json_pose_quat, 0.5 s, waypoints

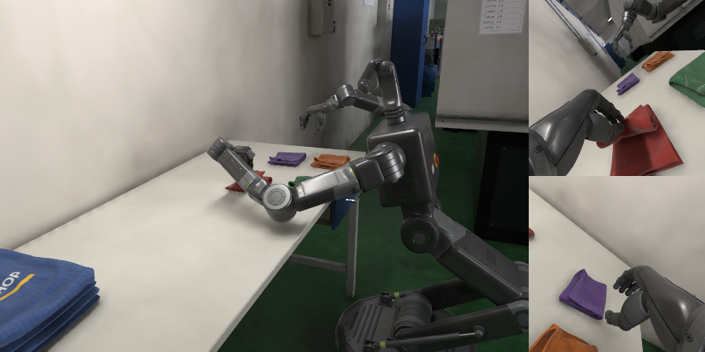R 497 -309 952, 31 0 -95, 95 1 31, 44, tips 15 18 124, 21 77 125, 4 77 125, -13 77 121, -28 79 109. L 611 72 875, 1 -46 -89, -2 89 -46, 1, tips 15 -39 124, 21 -56 127, 3 -56 126, -13 -47 122, -28 -49 109. Base. Camera -117 1490 1405, 40 -85 -33, -91 -41 -3
{"right": {"position": [0.497, -0.309, 0.952], "rotation": [0.108, 0.696, 0.701, 0.111], "gripper": 0.044, "thumb": [0.015, 0.018, 0.124], "index": [0.021, 0.077, 0.125], "middle": [0.004, 0.077, 0.125], "ring": [-0.013, 0.077, 0.121], "little": [-0.028, 0.079, 0.109]}, "left": {"position": [0.611, 0.072, 0.875], "rotation": [0.001, -0.012, 0.972, -0.236], "gripper": 0.001, "thumb": [0.015, -0.039, 0.124], "index": [0.021, -0.056, 0.127], "middle": [0.003, -0.056, 0.126], "ring": [-0.013, -0.047, 0.122], "little": [-0.028, -0.049, 0.109]}, "base": [0.000, 0.000, 0.000]}

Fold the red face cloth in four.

{"right": {"position": [0.498, -0.311, 0.951], "thumb": [0.015, 0.017, 0.124], "ring": [-0.012, 0.078, 0.121], "little": [-0.027, 0.079, 0.109]}, "left": {"position": [0.612, 0.107, 0.836], "rotation": [0.001, -0.012, 0.962, -0.274], "gripper": 0.000, "thumb": [0.021, -0.080, 0.100], "index": [0.019, -0.028, 0.114], "middle": [0.005, -0.042, 0.119], "ring": [-0.012, -0.047, 0.122], "little": [-0.028, -0.048, 0.109]}, "base": [0.001, 0.000, -0.002]}
